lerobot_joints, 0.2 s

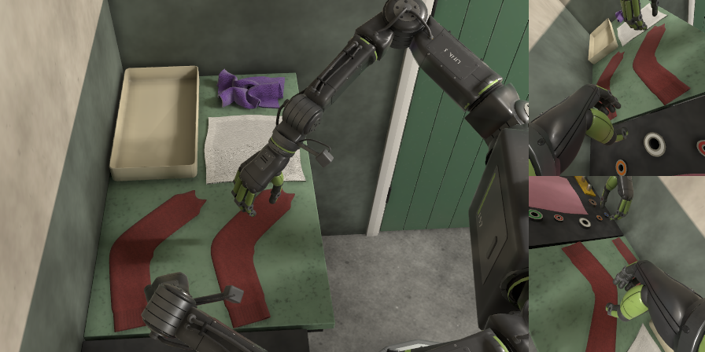R joints -64 142 55 102 95 -33 19, 526 -104 995, 1 0 -100, 73 69 0, 39, tips 15 20 124, 21 75 125, 4 74 126, -12 75 122, -28 77 109. L joints 85 32 -79 55 108 -69 -47, 626 177 988, -1 1 -100, -41 91 1, 40, tips 15 -19 125, 21 -74 125, 4 -74 126, -12 -75 122, -28 -77 109. Torso joints 425. Base. Camera 387 685 1959, 11 -67 -74, -99 -17 0
{"right_j1.pos": -63.9, "right_j2.pos": 142.3, "right_j3.pos": 55.4, "right_j4.pos": 101.6, "right_j5.pos": 94.5, "right_j6.pos": -33.2, "right_j7.pos": 19.4, "right_grip.pos": 41, "right_thumb_x.pos": 14.7, "right_thumb_y.pos": 20.0, "right_thumb_z.pos": 124.5, "right_index_x.pos": 21.0, "right_index_y.pos": 74.5, "right_index_z.pos": 125.3, "right_middle_x.pos": 4.0, "right_middle_y.pos": 74.1, "right_middle_z.pos": 125.7, "right_ring_x.pos": -12.4, "right_ring_y.pos": 75.2, "right_ring_z.pos": 121.8, "right_little_x.pos": -27.6, "right_little_y.pos": 76.8, "right_little_z.pos": 109.5, "left_j1.pos": 85.4, "left_j2.pos": 31.7, "left_j3.pos": -79.1, "left_j4.pos": 54.8, "left_j5.pos": 108.1, "left_j6.pos": -68.8, "left_j7.pos": -47.1, "left_grip.pos": 42, "left_thumb_x.pos": 15.1, "left_thumb_y.pos": -19.3, "left_thumb_z.pos": 124.6, "left_index_x.pos": 21.0, "left_index_y.pos": -74.3, "left_index_z.pos": 125.3, "left_middle_x.pos": 4.1, "left_middle_y.pos": -74.2, "left_middle_z.pos": 125.5, "left_ring_x.pos": -12.4, "left_ring_y.pos": -74.9, "left_ring_z.pos": 121.7, "left_little_x.pos": -27.6, "left_little_y.pos": -76.7, "left_little_z.pos": 109.4, "t1.pos": 425.1, "forward.pos": 0.0, "left.pos": 0.0, "turn_left.pos": 0.0}

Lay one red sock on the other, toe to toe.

{"right_j1.pos": -63.9, "right_j2.pos": 142.3, "right_j3.pos": 55.4, "right_j4.pos": 101.5, "right_j5.pos": 94.6, "right_j6.pos": -33.3, "right_j7.pos": 19.3, "right_grip.pos": 41, "right_thumb_x.pos": 14.7, "right_thumb_y.pos": 19.7, "right_thumb_z.pos": 124.5, "right_index_x.pos": 20.9, "right_index_y.pos": 73.9, "right_index_z.pos": 125.8, "right_middle_x.pos": 4.1, "right_middle_y.pos": 74.8, "right_middle_z.pos": 126.0, "right_ring_x.pos": -12.5, "right_ring_y.pos": 74.5, "right_ring_z.pos": 121.7, "right_little_x.pos": -27.6, "right_little_y.pos": 77.4, "right_little_z.pos": 109.6, "left_j1.pos": 85.4, "left_j2.pos": 31.7, "left_j3.pos": -79.1, "left_j4.pos": 54.7, "left_j5.pos": 108.1, "left_j6.pos": -68.9, "left_j7.pos": -47.1, "left_grip.pos": 41, "left_thumb_x.pos": 14.7, "left_thumb_y.pos": -19.1, "left_thumb_z.pos": 125.0, "left_index_x.pos": 21.0, "left_index_y.pos": -74.1, "left_index_z.pos": 125.8, "left_middle_x.pos": 4.1, "left_middle_y.pos": -74.4, "left_middle_z.pos": 125.6, "left_ring_x.pos": -12.5, "left_ring_y.pos": -74.7, "left_ring_z.pos": 121.6, "left_little_x.pos": -27.5, "left_little_y.pos": -77.3, "left_little_z.pos": 109.6, "t1.pos": 425.2, "forward.pos": 35.5, "left.pos": -48.4, "turn_left.pos": 3.2}
